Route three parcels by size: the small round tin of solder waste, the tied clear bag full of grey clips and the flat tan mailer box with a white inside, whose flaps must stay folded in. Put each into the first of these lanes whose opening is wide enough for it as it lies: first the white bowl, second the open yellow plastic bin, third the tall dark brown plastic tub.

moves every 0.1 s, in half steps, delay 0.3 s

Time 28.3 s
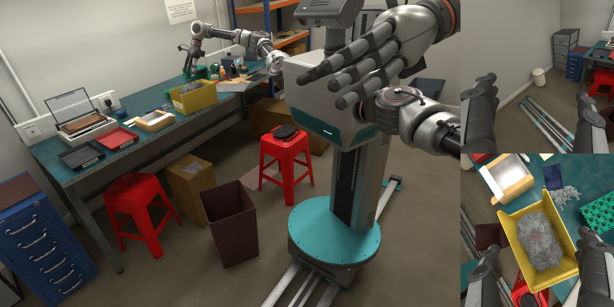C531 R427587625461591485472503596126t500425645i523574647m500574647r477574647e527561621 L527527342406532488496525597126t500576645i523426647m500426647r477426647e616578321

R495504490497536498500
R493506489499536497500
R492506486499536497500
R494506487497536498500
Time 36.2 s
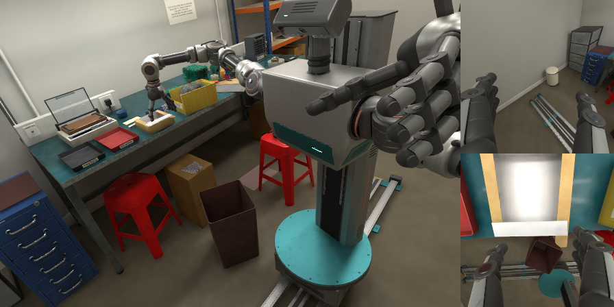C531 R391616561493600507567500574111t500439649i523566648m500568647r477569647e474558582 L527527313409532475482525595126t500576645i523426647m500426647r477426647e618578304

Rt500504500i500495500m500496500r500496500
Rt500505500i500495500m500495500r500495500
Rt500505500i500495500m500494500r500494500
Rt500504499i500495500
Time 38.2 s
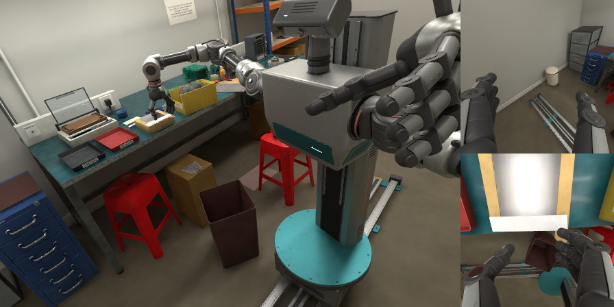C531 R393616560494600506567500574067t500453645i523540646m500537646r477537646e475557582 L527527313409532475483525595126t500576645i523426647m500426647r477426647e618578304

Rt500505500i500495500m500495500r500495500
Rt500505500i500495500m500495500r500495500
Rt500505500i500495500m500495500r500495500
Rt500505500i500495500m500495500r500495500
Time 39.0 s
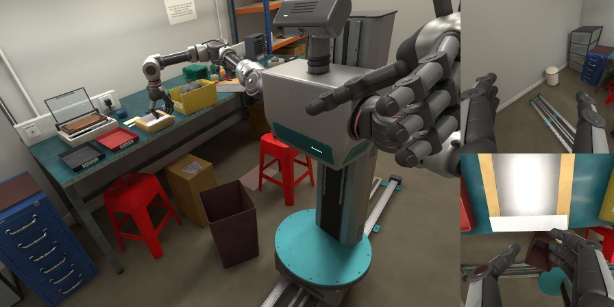C531 R393616560494600506567500574045t500463645i523529646m500526646r477526646e475557582 L527527313409532475483525595126t500576645i523426647m500426647r477426647e618578304

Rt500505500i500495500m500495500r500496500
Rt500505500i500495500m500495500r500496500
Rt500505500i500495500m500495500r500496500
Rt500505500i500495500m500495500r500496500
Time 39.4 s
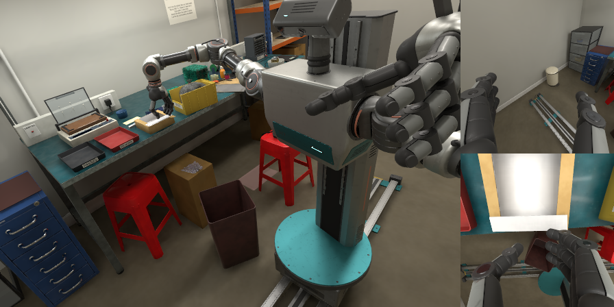C531 R393616560494600506567500574035t500468645i523523646m500521646r477521646e475557582 L527527313409532475483525595126t500576645i523426647m500426647r477426647e618578304

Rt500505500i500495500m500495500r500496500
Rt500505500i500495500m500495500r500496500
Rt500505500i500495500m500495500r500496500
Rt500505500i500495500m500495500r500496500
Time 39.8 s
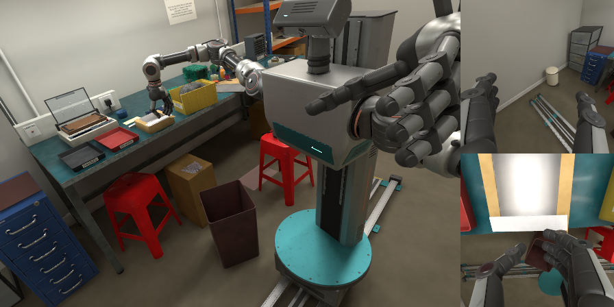C531 R393616560494600506567500574025t500473645i523519646m500516646r477517646e475557582 L527527313409532475483525595126t500576645i523426647m500426647r477426647e618578304

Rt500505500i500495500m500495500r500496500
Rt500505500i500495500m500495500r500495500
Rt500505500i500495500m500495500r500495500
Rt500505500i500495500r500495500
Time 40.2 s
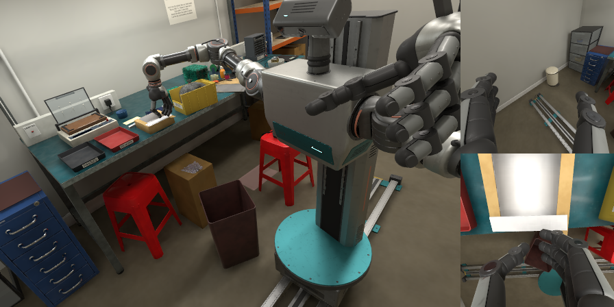C531 R393616560494600506567500574013t500479645i523512647m500509647r477512646e475557582 L527527313409532475483525595126t500576645i523426647m500426647r477426647e618578304

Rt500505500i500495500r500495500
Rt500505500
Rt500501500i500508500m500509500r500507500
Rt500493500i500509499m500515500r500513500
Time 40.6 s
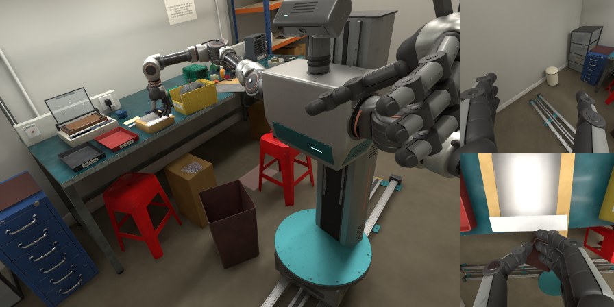C531 R393616560494600506567500574003t500484645i523507647m500504647r477507647e475557582 L527527313409532475483525595126t500576645i523426647m500426647r477426647e618578304

Rt500487500i500514499m500520500r500518500
Rt500483500i500515500m500520500r500519500
Rt500481500i500520501
Rt500482500i500523501m500518500r500516500
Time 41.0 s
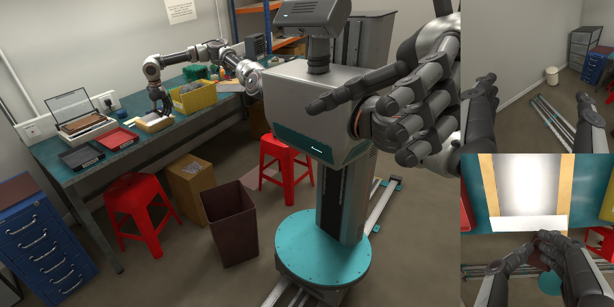C531 R393616560494600506567500574012t500484645i523511646m500513647r477513646e475557582 L527527313409532475483525595126t500576645i523426647m500426647r477426647e618578304

Rt500479500i500519501m500521500r500517501
Rt500479500i500519501m500523500r500520501
Rt500477500i500521500m500520500r500521500
Rt500479499i500522499m500516499r500519499
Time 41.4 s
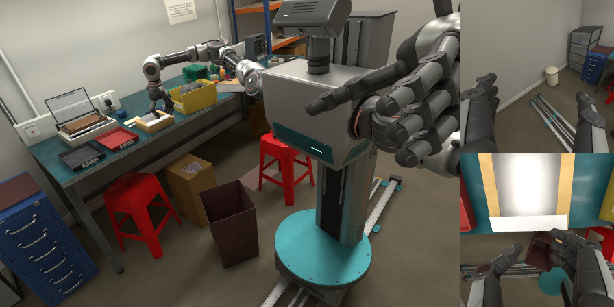C531 R393616560494600506567500574051t500464645i523533647m500533647r477532647e475557582 L527527313409532475483525595126t500576645i523426647m500426647r477426647e618578304

Rt500480500i500523499m500518500r500521499
Rt500483500i500517499m500516500r500518500
Rt500483497i500516497m500517497r500519497
Rt500482493i500519492m500520492r500521492
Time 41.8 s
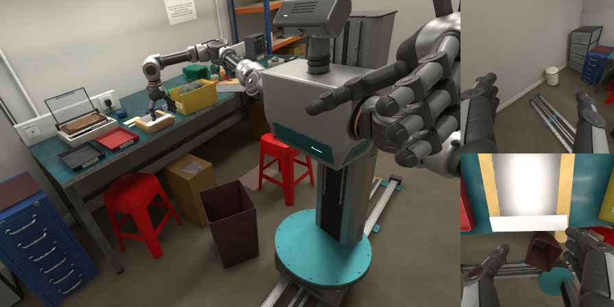C531 R393616560494600506567500574099t500440645i523558647m500557647r477556647e475557582 L527527313409532475483525595126t500576645i523426647m500426647r477426647e618578304

Rt500482490i500517491m500517491r500517491
Rt500478485i500518490m500519489r500518490
Rt500480485i500518488m500518489r500519488
Rt500485488i500514490
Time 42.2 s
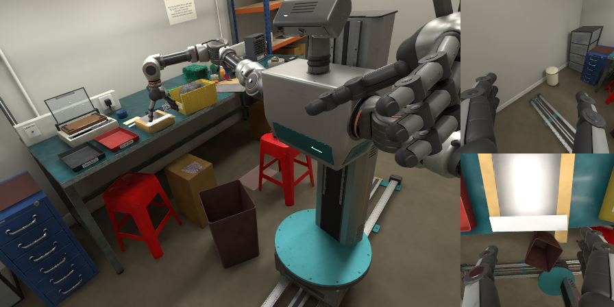C531 R393616560494600506567500574126t500421642i523580643m500580643r477580643e475557582 L527527313409532475483525595126t500576645i523426647m500426647r477426647e618578304

Rt500491492i500510493m500509494r500509493
Rm500504496
R495500504t500501500i500499501m500499500r500498501
R482498514500502500500
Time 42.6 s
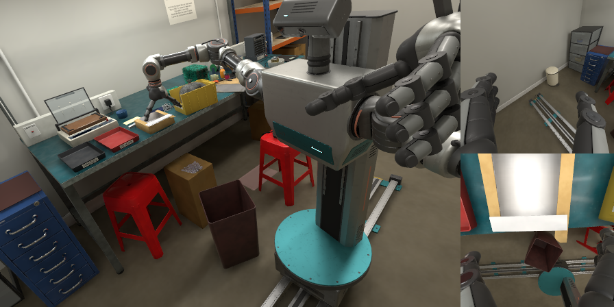C531 R393616560494600506567500574126t500401628i523599631m500599631r477600631e475557582 L527527313409532475483525595126t500576645i523426647m500426647r477426647e618578304

R466496524r500498501
R458496530502504501500
R454496533502504501500t500500501
R452494531502504501500
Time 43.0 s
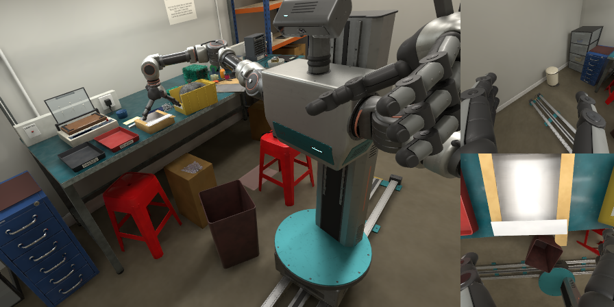C531 R391616561494600506567500574126t500400627i523600630m500599631r477600630e474558582 L527527313409532475483525595126t500576645i523426647m500426647r477426647e618578304

R456494529502504501500
R467498527502504501500e470542484
R476500523500504500500e481504486
R482498514e487480487
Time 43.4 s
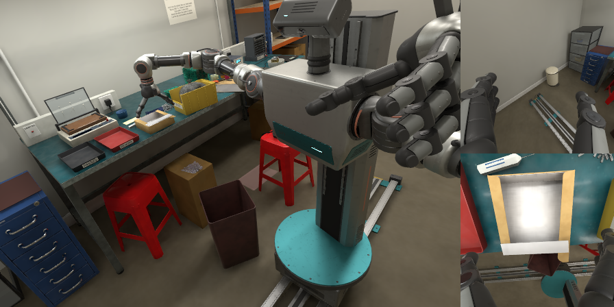C531 R380614569494600506570500572126t500400628i523599631m500599631r477598631e466566579 L527527313409532475483525595126t500576645i523426647m500426647r477426647e618578304

Re491484492
R496500500
R497500501
hold
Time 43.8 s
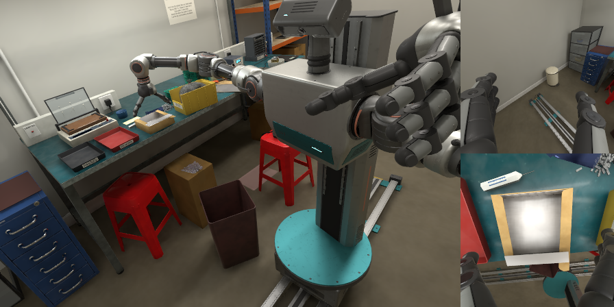C531 R375614573494600506571500571126t500400628i523599631m500599631r477598631e461569576 L527527313409532475483525595126t500576645i523426647m500426647r477426647e618578304

hold
hold
R501520498
R500538500
R498548499e504536505
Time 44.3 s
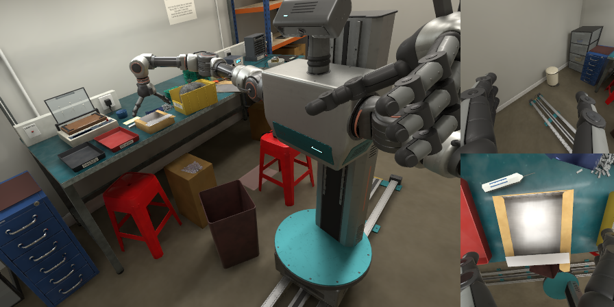C531 R375614573494600506571500571126t500400628i523599631m500599631r477598631e460568575 L527527313409532475483525595126t500576645i523426647m500426647r477426647e618578304

R498548499t500504504i500498501m500497502r500497502e503524507
R498544499t500510508i500492504m500491506r500491506e506510506
R500536500502500501500t500514510i500488507m500487508r500487508e507502504
R500522500t500515511i500488508m500488508r500488508e503502502
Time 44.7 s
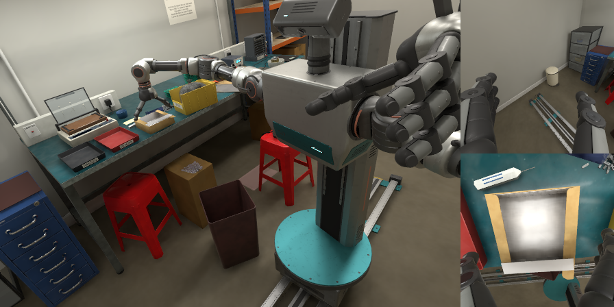C531 R375621573494600506571500570126t500400628i523599631m500599631r477598631e460574576 L527527313409532475483525595126t500576645i523426647m500426647r477426647e618578304

Rt500513508i500489507m500491506r500490506e502500501
Rt500498499i500488508m500489507r500492505
Rt500502501i500499500m500499501r500499501
R500504500t500511506i500497501m500496502r500496502
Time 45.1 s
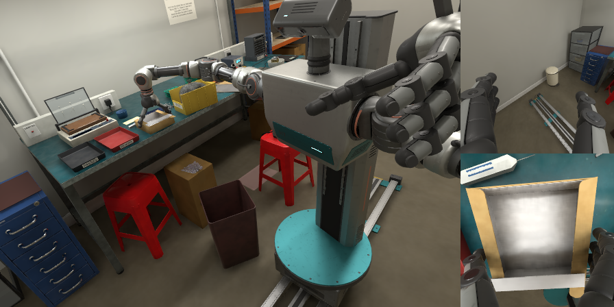C531 R375629573493600507571500571126t500411636i523589637m500588638r477587638e461575577 L527527313409532475483525595126t500576645i523426647m500426647r477426647e618579304

Rt500524511i500495501m500493502r500493503
Rt500530513i500490505m500488505r500487506
Rt500528511i500489505m500487505
Rm500487506r500486506
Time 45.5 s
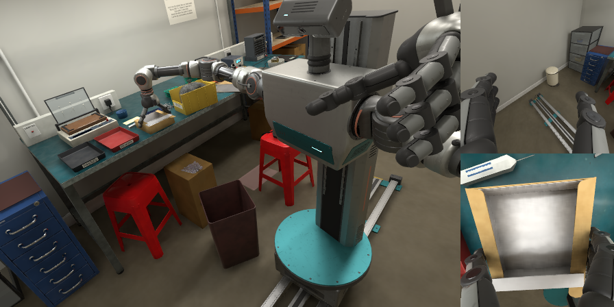C531 R375629573494600507571500570126t500411637i523585640m500586640r477586640e461575577 L527527313409532475483525595126t500576645i523426647m500426647r477426647e618578304

Ri500488505
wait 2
R502498501
R502490501
R502482501
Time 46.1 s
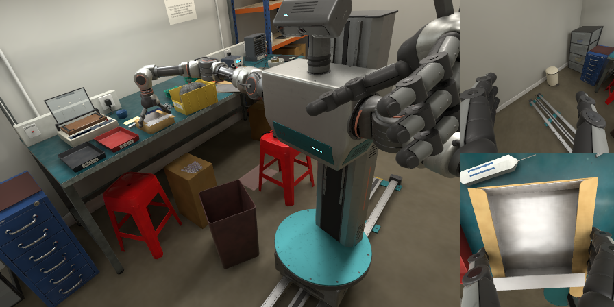C531 R375628572493600506571500571126t500414639i523584640m500585640r477585640e461575577 L527527313409532475483525595126t500576645i523426647m500426647r477426647e618578304

R500476500
R498466499
R500458500
R500456500
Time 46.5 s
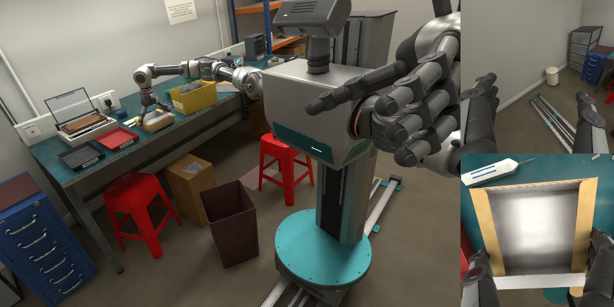C531 R375626573493600507571500571126t500415639i523584640m500585640r477585640e461575577 L527527313409532475483525595126t500576645i523426647m500426647r477426647e618578304

R500462500
R501478498
hold
hold
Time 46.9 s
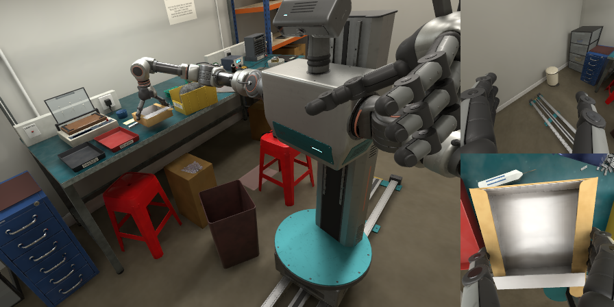C531 R375617573493600506571500571126t500415639i523584640m500585640r477585640e459582575 L527527313409532475483525595126t500576645i523426647m500426647r477426647e618578304

hold
R517498487
R533496469
R554494451
R570496445497500501500
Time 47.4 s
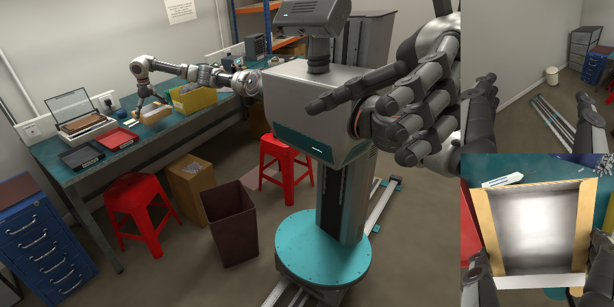C531 R375615573494600507571500571126t500415639i523584640m500585640r477585640e457583574 L527527313409532475483525595126t500576645i523426647m500426647r477426647e618578304

R575500441
R576500439
R579498438
R577498437t500524509m500486506r500485506
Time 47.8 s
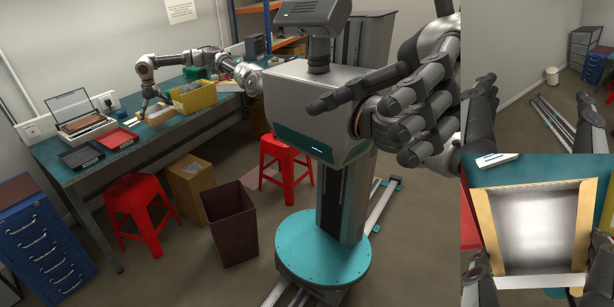C531 R386614563493599508571499571126t500415639i523584640m500585640r477585640e469562580 L527527313409532475482525595126t500576645i523426647m500426647r477426647e618578304

R574504438497496498500e534482509
R575514441497492498500
R573532444499488497500
R570548447499482497500
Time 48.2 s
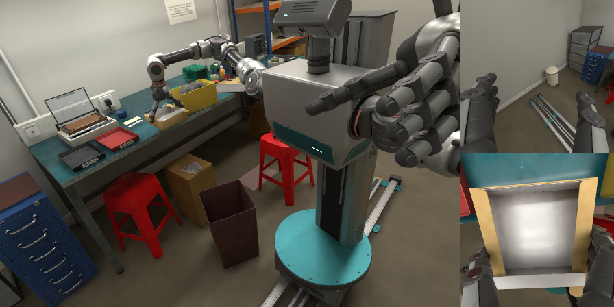C531 R402614549493599508571500571126t500415639i523584640m500585640r477585640e480552583 L527527313409532475482525595126t500576645i523426647m500426647r477426647e618578304

R562562454498474496500
R555574461498468496500
R550582465498466496500
R546586467498466499500
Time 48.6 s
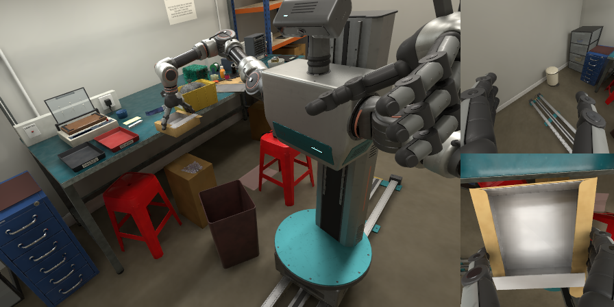C531 R416620538493599507565499576126t500415639i523584640m500585640r477584640e485550585 L527527313409532475483525595126t500576645i523426647m500426647r477426647e618578304

R545586469498466499500
R545584469499466497500
R546584467499466497500
R545584469498466499500
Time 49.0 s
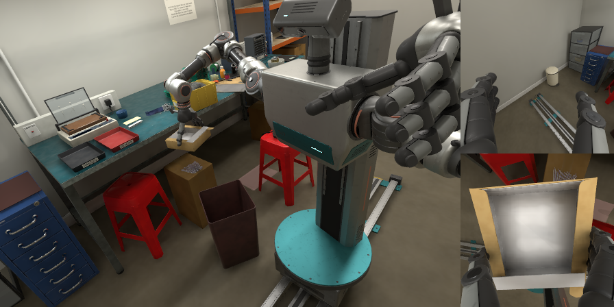C531 R428637529493600504545499589126t500415639i523584640m500584640r477584640e484552585 L527527313409532475483525595126t500576645i523426647m500426647r477426647e618578304

R547584470498466499500
R547584470499466497500
R545584469499466497500
R545584469498466499500
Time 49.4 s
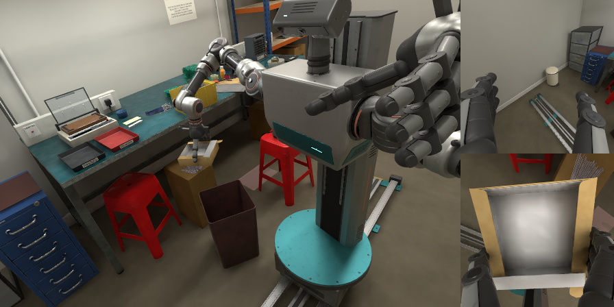C531 R439658521493600502517499599126t500415639i523584640m500584640r477584640e477559584 L527527313409532475483525595126t500576645i523426647m500426647r477426647e618578304

R545582469498466499500
R541578472500468500500
R534564476500474500500
R525546483501482498500
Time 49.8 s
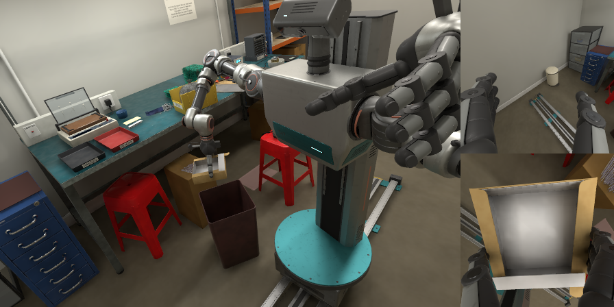C531 R449678515495600499490500600126t500415639i523584640m500584640r477584640e468572581 L527527313409532475483525595126t500576645i523426647m500426647r477426647e618578304

R515526491501490498500
hold
hold
hold
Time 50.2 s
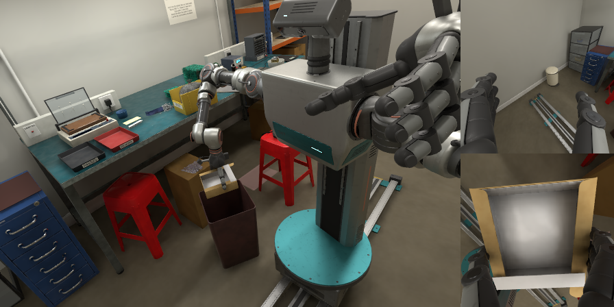C531 R456691510496600498472501596126t500415639i523584640m500585640r477584640e462585577 L527527313409532475483525595126t500576645i523426647m500426647r477426647e618578304

hold
hold
R500508500e500508500 L500508500e498510499
R500524500e500524500 L500526500e498526499
R500540500e500538500 L500542500e504538500
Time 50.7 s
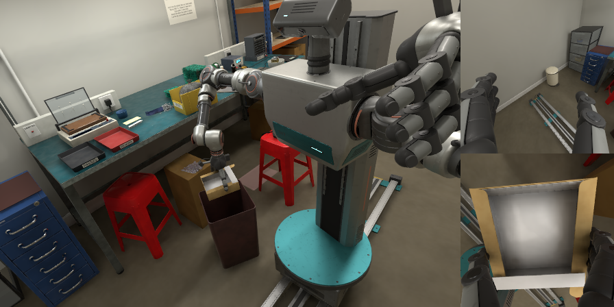C531 R457693509496600498469500595126t500415639i523584640m500585640r477584640e462586577 L527527313409532475483525595126t500576645i523426647m500426647r477426647e618578304

R498548499e498544499 L500548500e514542504
R500542500e498538499 L500542500e511538505
R500532500e500532500 L500532500e506530501
R500530500e502530501 L500530500e500530500
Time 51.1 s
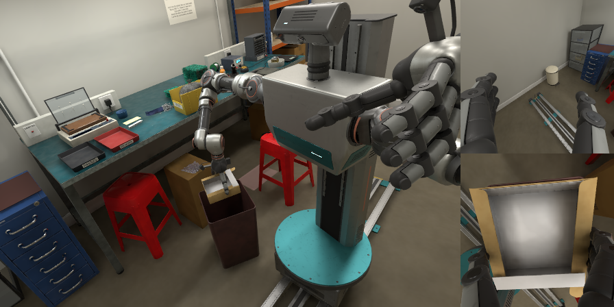C531 R457700509496600498469500595126t500415639i523584640m500584640r477584640e461591577 L527534313409532475482525595126t500576645i523426647m500426647r477426647e618584304

R500522500e502524504 L500522500e486528496
Re502510504 Le481516493
hold
hold
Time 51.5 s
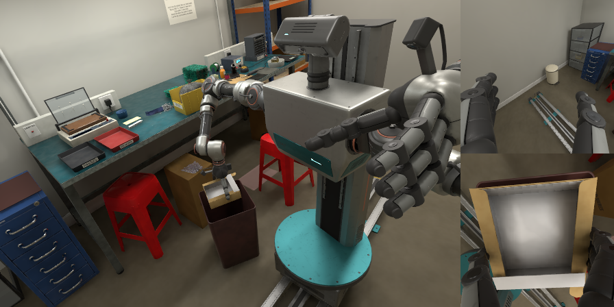C531 R457708509496600498469500595126t500415639i523584640m500585640r477584640e461600577 L527542313409532475483525595126t500576645i523426647m500426647r477426647e620591305

hold
hold
R501526498
R501554498499500502500
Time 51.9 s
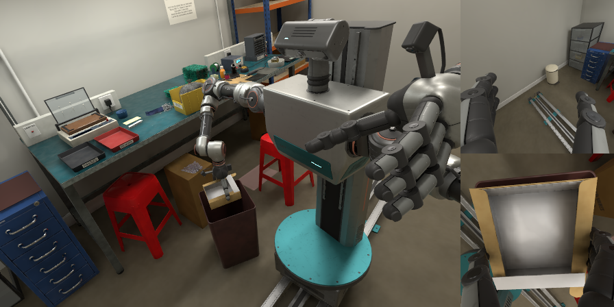C531 R457708509496600498469500595126t500415639i523584640m500585640r477584640e462601577 L527542313409532475483525595126t500576645i523426647m500426647r477426647e618593304

R501574498
R501586498
R501590498
R500590500
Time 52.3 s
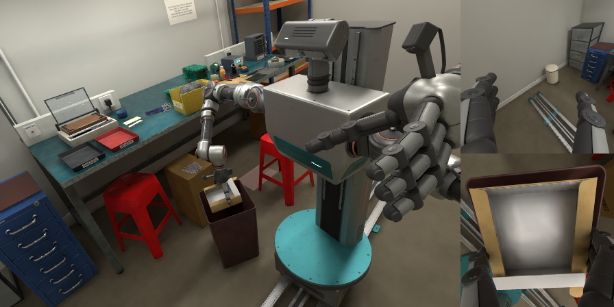C531 R457716509496600498469501595126t500415639i523584640m500585640r477584640e461605576 L527542313409532475483525595126t500576645i523426647m500426647r477426647e618593304

R500590500
R500592500
R501592498
R500590500t500524509r500485507
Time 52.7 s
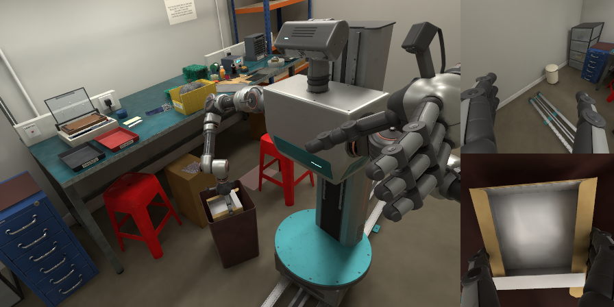C531 R457736508496600498469501595126t500415639i523584640m500584640r477584640e460620572 L527542313409532475483525595126t500576645i523426647m500426647r477426647e618593304

R500590500
R500590500
R500590500
R500590500
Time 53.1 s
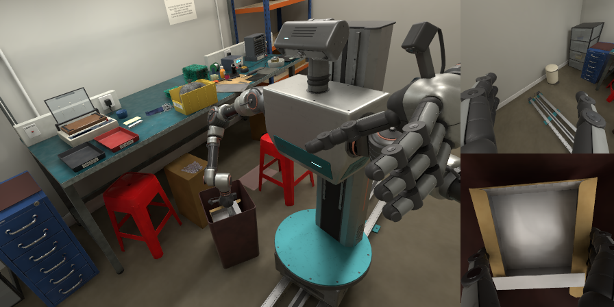C531 R457757508496600498469501595126t500415639i523584640m500584640r477585640e462635566 L527542313409532475483525595126t500576645i523426647m500426647r477426647e618593304

R500590500
R500590500
R501590498
R500590500
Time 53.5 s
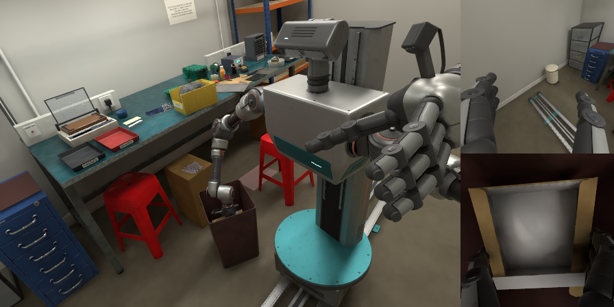C531 R457778508496600498469501595126t500414638i523584640m500584640r477585640e465649557 L527542313409532475483525595126t500576645i523426647m500426647r477426647e618593304

R500590500500500500500
R500584500
R497564501
R496546502
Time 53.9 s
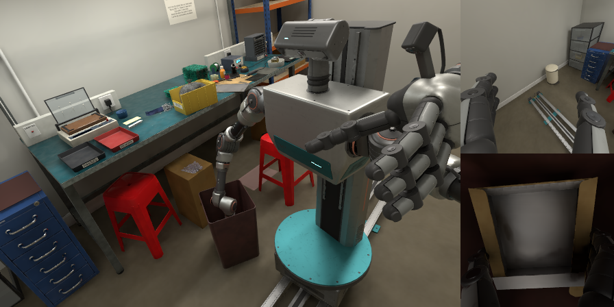C531 R457798508496600498469501595126t500414638i523584640m500584640r477585640e470663544 L527542313409532475483525595126t500576645i523426647m500426647r477426647e618593304

R496534502
R501526503
R501514503
hold
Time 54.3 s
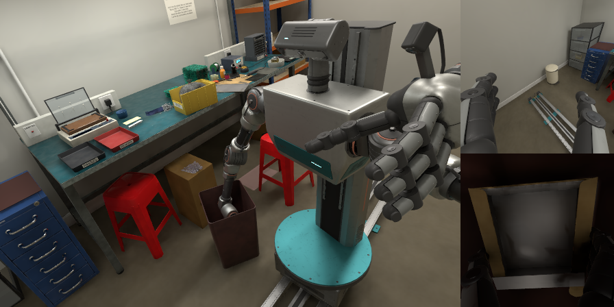C531 R457810508497600497469501595126t500414638i523584640m500584640r477585640e479674530 L527542313409532475483525595126t500576645i523426647m500426647r477426647e618593304

R500502500501500503500
hold
hold
Rt500518508i500492504m500490505r500489505
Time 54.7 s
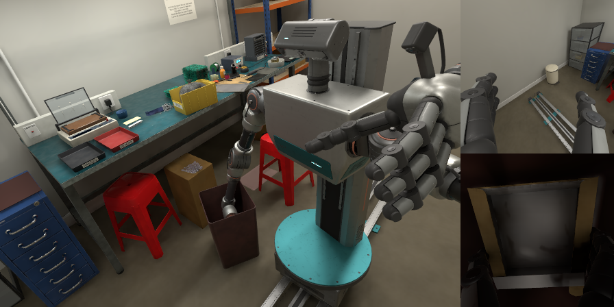C531 R457814508496600498469501595126t500414638i523584640m500584640r477585640e483678526 L527542313409532475483525595126t500576645i523426647m500426647r477426647e618593304

Rt500506503i500497502m500497502r500496502
Rt500499500i500501500m500501500r500501500
Rt500499499i500501499m500501499r500501499
Rt500499499i500502499m500501499r500502499
Rt500499499i500502498m500502498r500502498
Rt500494495i500506495m500506495r500506495
Rt500492494i500507495m500507495r500507495
